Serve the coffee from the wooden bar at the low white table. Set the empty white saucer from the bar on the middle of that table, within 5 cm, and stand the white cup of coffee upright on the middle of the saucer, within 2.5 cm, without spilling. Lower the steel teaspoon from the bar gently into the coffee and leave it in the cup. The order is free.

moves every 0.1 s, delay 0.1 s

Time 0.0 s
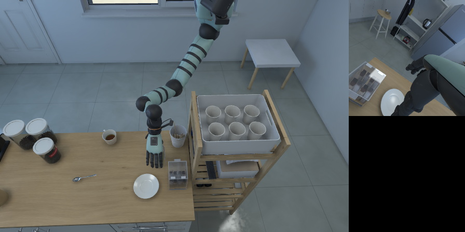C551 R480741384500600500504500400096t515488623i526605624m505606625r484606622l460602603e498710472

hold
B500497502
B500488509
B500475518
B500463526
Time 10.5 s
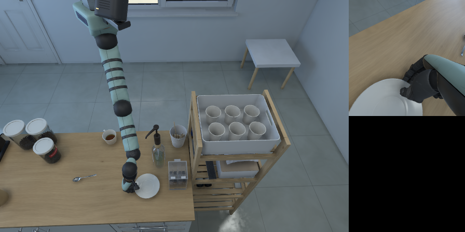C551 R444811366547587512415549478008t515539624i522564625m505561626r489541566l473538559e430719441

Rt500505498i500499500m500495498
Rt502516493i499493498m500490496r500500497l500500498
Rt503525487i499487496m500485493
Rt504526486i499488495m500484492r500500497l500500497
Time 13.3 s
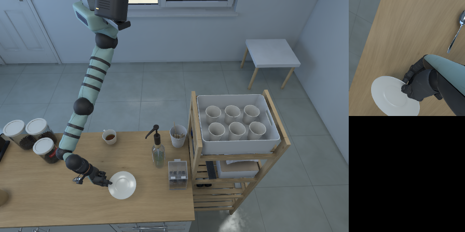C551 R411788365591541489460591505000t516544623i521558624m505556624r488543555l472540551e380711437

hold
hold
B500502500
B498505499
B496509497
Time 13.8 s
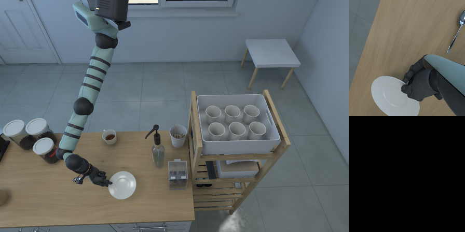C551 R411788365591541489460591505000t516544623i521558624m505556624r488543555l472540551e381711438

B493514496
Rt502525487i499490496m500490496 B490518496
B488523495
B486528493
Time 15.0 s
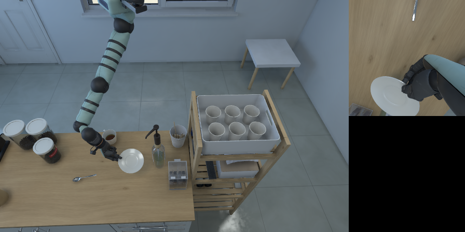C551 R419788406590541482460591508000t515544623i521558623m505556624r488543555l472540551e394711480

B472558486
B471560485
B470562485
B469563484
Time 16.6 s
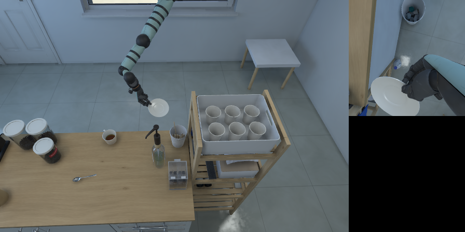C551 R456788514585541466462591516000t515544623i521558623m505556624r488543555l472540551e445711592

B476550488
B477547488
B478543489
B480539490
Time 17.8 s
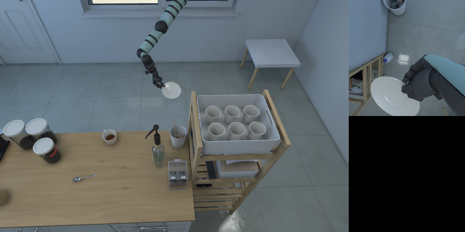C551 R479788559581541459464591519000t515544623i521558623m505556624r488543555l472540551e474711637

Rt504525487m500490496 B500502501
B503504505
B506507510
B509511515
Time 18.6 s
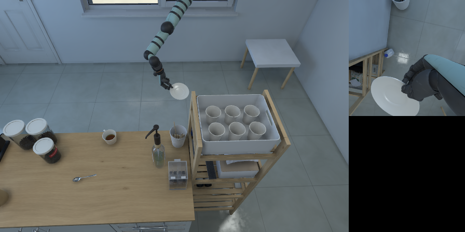C551 R499788553584541465462591516000t515544623i521558623m505556624r488543555l472540551e491711629

B522527538
B524530542
B527532546
B529535550
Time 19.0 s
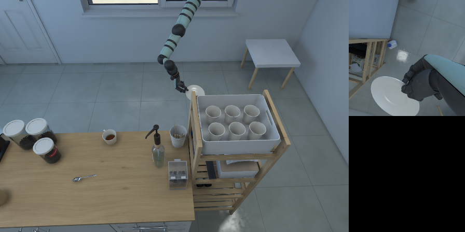C551 R527788546587541474461591512000t515544623i521558623m505556624r488543555l472540551e509711623

B531538553
B533541556
B535543560
B537545563
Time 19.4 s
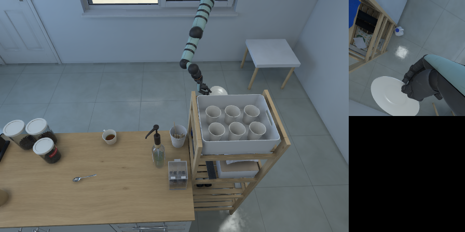C551 R580788543591541491459591505000t515544623i521558623m505556624r488543555l472540551e552711614

B538548566
B539550569
B540551571
B542553573
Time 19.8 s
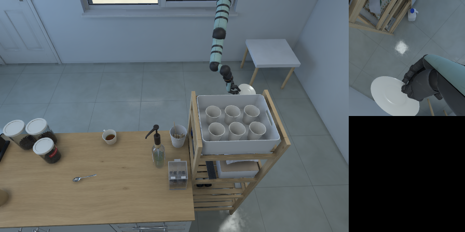C551 R630788549591541507459591497000t515544623i521558623m505556624r488543555l472540551e585711613

B543554575
B543555576
B544556577
B545557578
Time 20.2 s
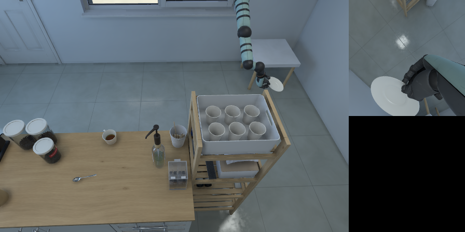C551 R699787573586541531461591487000t515544623i521558623m505556624r488543555l472540551e645711625

B545558579
B545559580
B545559580
B545558580
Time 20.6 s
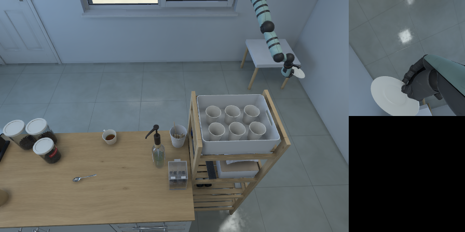C551 R749787606577541548465591479000t515544623i521558623m505556624r488543555l472540551e680711642

B545557579
B544557578
B543556578
B543555577
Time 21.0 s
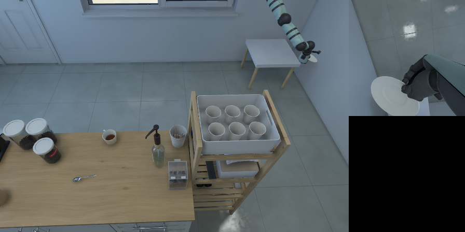C551 R802787662561541568472591470000t515544623i521558623m505556624r488543555l472540551e729711683

B543554575
B542553572
B540551570
B539549568
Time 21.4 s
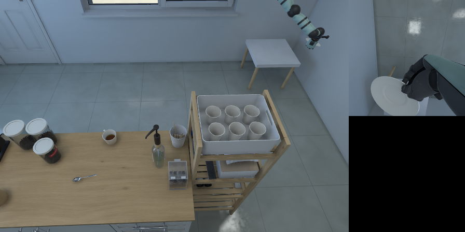C551 R832788719544541580480591464000t515544623i521558623m505556624r488543555l472540551e756711722

B538547566
B536545563
B534543559
B533540556
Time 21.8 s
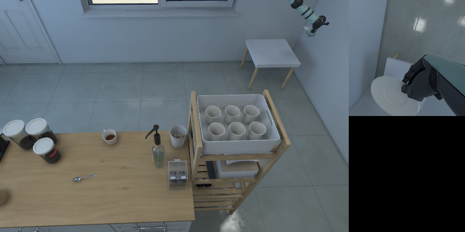C551 R847788773527541587488591461000t515544623i521558623m505556624r488543555l472540551e772711760

B531537553
B529535549
B526532545
B524529541
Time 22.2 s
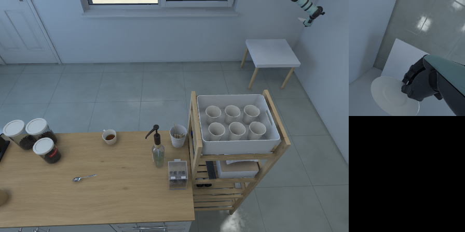C551 R851788818513541590494591460000t515544623i521558623m505556624r488543555l472540551e779711791

B522526537
B520523532
B517520528
B514516524
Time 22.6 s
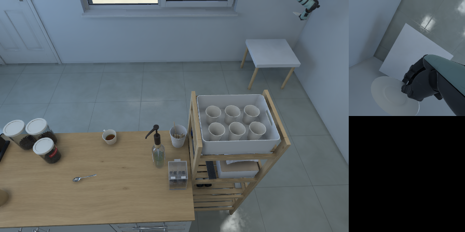C551 R850788848503541591498591459000t515544623i521558623m505556624r488543555l472540551e781711813

B511513519
B509510514
B506507509
B503503505
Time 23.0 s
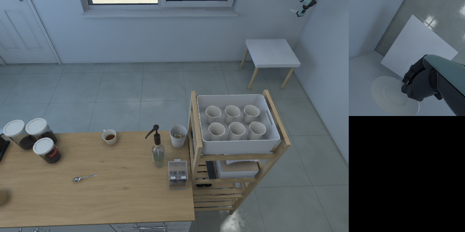C551 R848788863498541591501591459000t515544623i521558623m505556624r488543555l472540551e781711822

hold
hold
hold
hold
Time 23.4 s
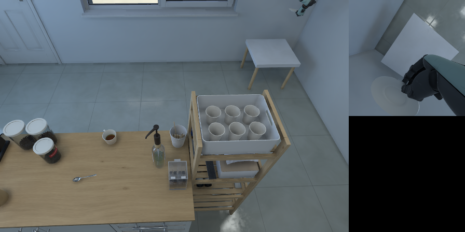C551 R848788864497541591501591459000t515544623i521558623m505556624r488543555l472540551e781711823

R500500500
R500503500e500503500
R500507500e500508500
R500512500t503525487i499490496m500491497e500513500
R500517500e500517500
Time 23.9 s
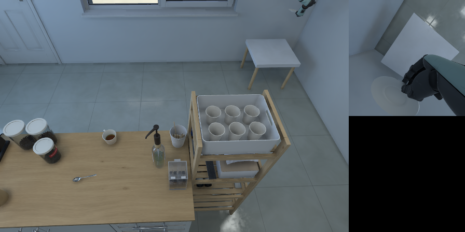C551 R848790864497541591501591459000t515544623i521558623m505556624r488543555l472540551e781715823

R500521500e500519500
R500525500e500520500
R500524500e500520500
R500521500e500520500
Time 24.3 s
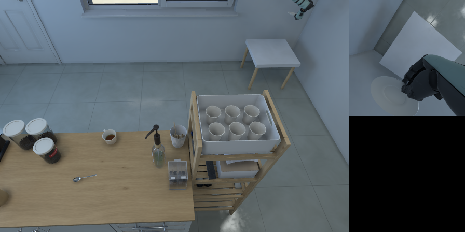C551 R848800864497541591501591459000t515544623i521558623m505556625r488543555l472540551e781724823

R501519500e500520500
R501521500e500520500
R500520500e500521500
R500520500e500521500
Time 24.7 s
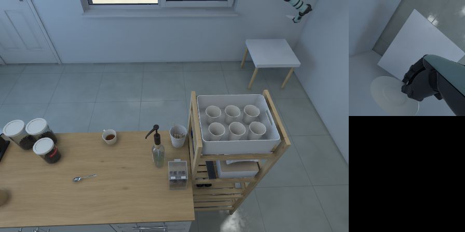C551 R848810864497541591501591459000t515544623i521558623m505556625r488543555l472540551e781733823

R500520500e500521500
R500521500e500520500
R500521500e500520500
R500519500e500520500
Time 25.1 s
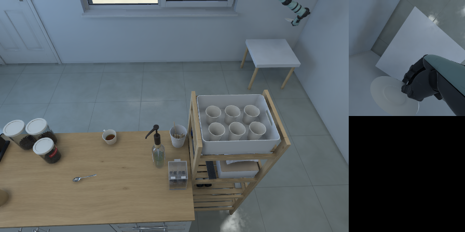C551 R848819864497541591501591459000t515544623i521558623m505556625r488543555l472540551e781742823

R501519500e500520500
R500521500e500520500
R500520500e500520500
R500519500e500520500
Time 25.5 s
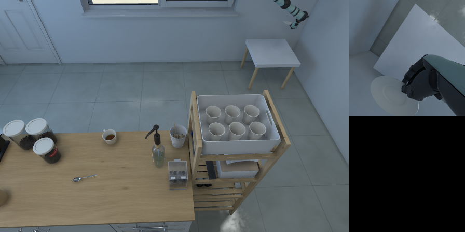C551 R848828864497541591501591459000t515544623i521558623m505556625r488543555l472540551e781751823

R501519500e500520500
R500520500e500520500
R500520500e500520500
R500518500e500521500
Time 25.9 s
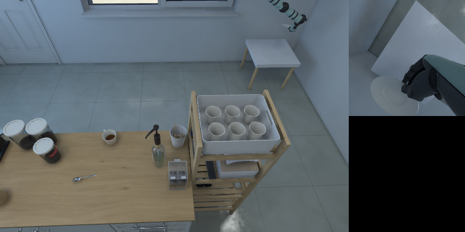C551 R848836864497541591501591459000t515544623i521558623m505556625r488543555l472540551e781758823

R500514500e500521499
R500509499e500514499
R500504499
hold
